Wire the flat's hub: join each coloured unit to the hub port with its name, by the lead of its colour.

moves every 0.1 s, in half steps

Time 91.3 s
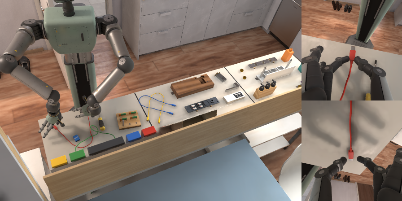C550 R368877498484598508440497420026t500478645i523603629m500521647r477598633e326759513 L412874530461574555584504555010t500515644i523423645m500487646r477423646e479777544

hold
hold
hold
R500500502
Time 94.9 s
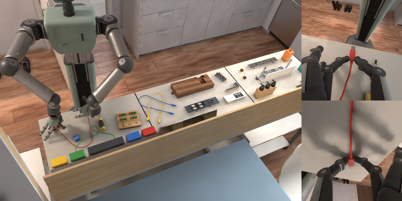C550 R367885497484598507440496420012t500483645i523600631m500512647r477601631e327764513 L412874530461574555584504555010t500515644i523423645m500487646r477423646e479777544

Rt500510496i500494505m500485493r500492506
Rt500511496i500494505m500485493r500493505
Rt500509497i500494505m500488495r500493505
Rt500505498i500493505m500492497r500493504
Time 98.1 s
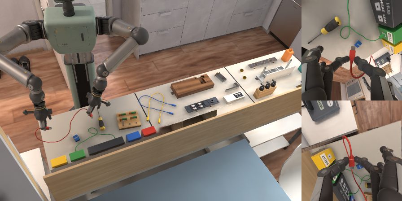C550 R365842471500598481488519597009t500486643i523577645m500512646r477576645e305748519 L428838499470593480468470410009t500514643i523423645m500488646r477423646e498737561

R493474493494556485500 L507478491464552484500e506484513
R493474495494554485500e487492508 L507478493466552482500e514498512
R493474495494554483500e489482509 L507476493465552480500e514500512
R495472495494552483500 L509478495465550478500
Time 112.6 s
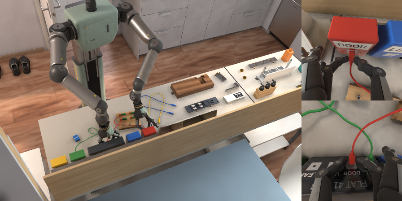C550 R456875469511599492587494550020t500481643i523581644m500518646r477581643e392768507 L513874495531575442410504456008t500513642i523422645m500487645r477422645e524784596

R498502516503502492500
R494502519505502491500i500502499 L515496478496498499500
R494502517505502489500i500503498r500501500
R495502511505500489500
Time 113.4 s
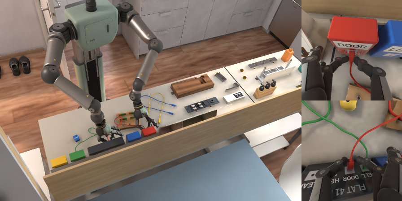C550 R455875473521598496586483548020t500481644i523589639m500519647r477590639e382769506 L513874495532575442410504456008t500513642i523422645m500487645r477422645e524784596

Rt500501501i500513490m500497500r500513490
Rt500503501m500494500
Rt500504500m500495500
Rt500505500m500494500
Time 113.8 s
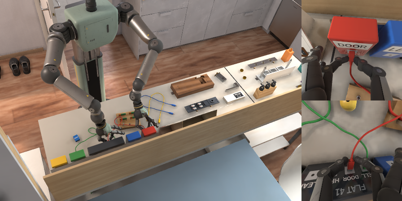C550 R455875473521598496586483548014t500483645i523602630m500514647r477602630e381769506 L513874495532575442410504456008t500513642i523422645m500487645r477422645e524784596

Rt500505500m500494500
Rt500499500m500495500
Rt500499500m500494500
Rt500511495i500498502m500484492r500498502
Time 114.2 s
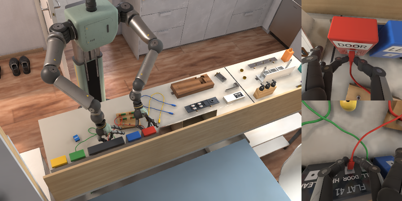C550 R455875473521598496586483548008t500483645i523602629m500510647r477602629e381769506 L513874495532575442410504456008t500513642i523422645m500487645r477422645e524784596

Rt500524489i500495504m500470481r500495505
Rt500533481i500494505m500459467r500494505
Rt500533480i500494505m500458466r500494505
Rt500532480i500494505m500461468r500494505
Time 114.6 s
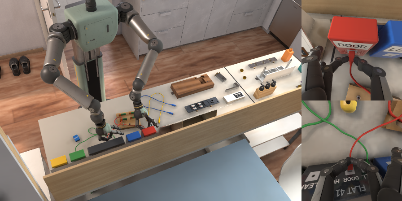C550 R455875474521598496586483548000t500492642i523596635m500501642r477596635e381769506 L513874495532575442410504456008t500513642i523422645m500487645r477422645e524784596

Rt500527483i500493505m500465472r500493505
Rt500523486i500493504m500469477r500493505
Rt500500501i500508494m500500501r500508494
R505500489500496498500t500501500i500509494m500498500r500508494
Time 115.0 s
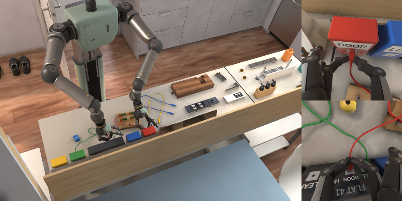C550 R455875474521598496586483548000t500491643i523595635m500504644r477595635e381769506 L513874495532575442410504456008t500513642i523422645m500487645r477422645e524784596

R506498485500492498500t500502500i500506496m500496499r500506495
R508498481500492500500t500504498m500493497
R510498481t500505498i500499500m500491496
Rt500506498m500490496r500502498
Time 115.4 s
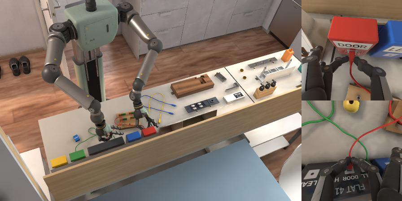C550 R455874473521598498584483552000t500491643i523597634m500504644r477595636e383768506 L513874495532575442410504456008t500513642i523422645m500487645r477422645e524784596

Rt500507497i500499501m500489495r500503498
R501502496500500500500t500508497i500497503m500488494r500503498 L501502496500500500500
Rt500508496i500495503m500487493
Rt500509496i500499501m500486493r500501499
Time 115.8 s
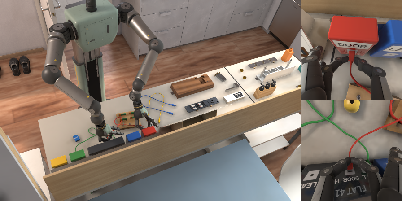C550 R455875473520598499584483551000t500491643i523595636m500503644r477596635e383768506 L513874495532575442410504456008t500513642i523422645m500487645r477422645e525784596

Rt500509495i500500499m500486492
Ri500498501m500485492 L503502494
Rt500508495m500486492r500496503
Rt500502498i500493504m500496498r500493505
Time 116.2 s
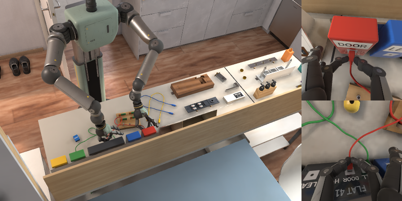C550 R455875473520598499584483551000t500490643i523592637m500503644r477594636e382768506 L513874495532575442410504456008t500513642i523422645m500487645r477422645e525784596

R500500500500500500500t500494501i500510492m500507503r500507494
Rt500497502m500504503
hold
Rt500499501m500500501
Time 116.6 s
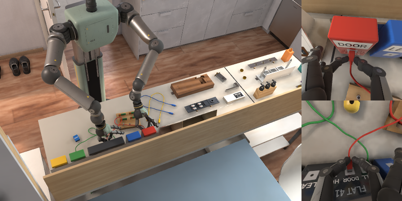C550 R455875473520598499584483551002t500488644i523601630m500507647r477602630e382768506 L513874495532575442410504456008t500513642i523422645m500487645r477422645e525784596

Rt500498501m500504500
Rt500494501m500509500
Rt500490501m500511500
Rt500487501m500511500
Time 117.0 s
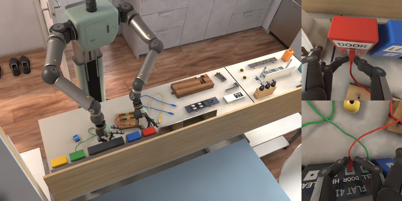C550 R455875473520598499584483551016t500482645i523602629m500516647r477602629e382768506 L513874495532575442410504456008t500513642i523422645m500487645r477422645e525784596

Rt500489500m500507500
Rt500496500
Rt500501500m500501500
Rt500503500
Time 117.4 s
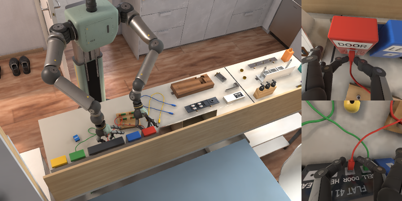C550 R455875473520598499584483551027t500476645i523602629m500521647r477602629e382768506 L513874495532575442410504456008t500513642i523422645m500487645r477422645e525784596

Rm500499500
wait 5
R500500500
hold
R502500500
hold
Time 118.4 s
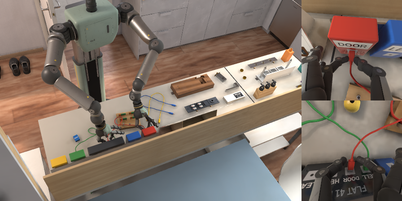C550 R455875473520598499584483551024t500478645i523602629m500520647r477602629e382768506 L513874495532575442410504456008t500513642i523422645m500487645r477422645e525784596

R500500500
hold
R504500501
R506502503
R507502505
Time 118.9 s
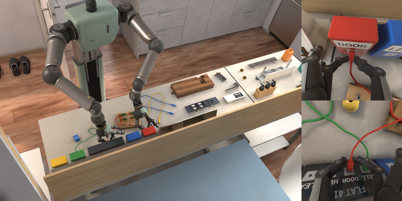C550 R455876473520598499584483551024t500478645i523602629m500520647r477602629e383769506 L513874495532575442410504456008t500513642i523422645m500487645r477422645e525784596

R504502503
hold
hold
Rt500503500m500497500
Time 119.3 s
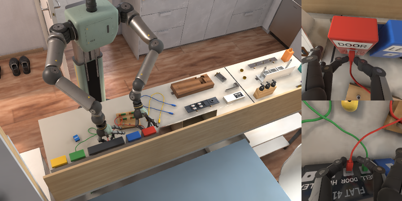C550 R456876474520598499584483551024t500478645i523602629m500520647r477602629e383769506 L513874495532575442410504456008t500513642i523422645m500487645r477422645e525784596

Rt500505500m500495500
Rt500505500m500495500
Rt500505500m500495500
Rt500499500m500495500
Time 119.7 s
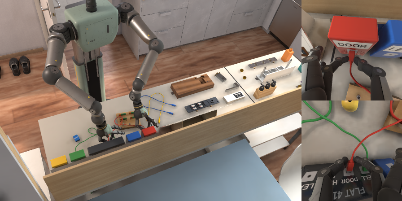C550 R456876473520598499584483551014t500482645i523602629m500514647r477602629e383769506 L513874495532575442410504456008t500513642i523422645m500487645r477422645e525784596

Rt500499500m500495500
Rm500494500
Rm500494500
Rm500494500
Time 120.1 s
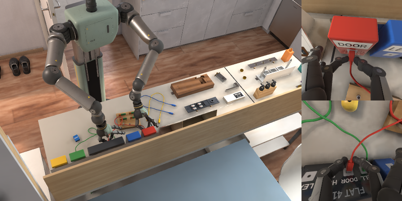C550 R456876474520598499584483551011t500481645i523602629m500509647r477602629e383769506 L513874495532575442410504456008t500513642i523422645m500487645r477422645e525784596

Rt500510496i500499501m500487493r500499501
Rt500524489i500497503m500468479r500495504
Rt500535480i500494505m500456463r500494505
Rt500535479i500494505m500455461r500494505
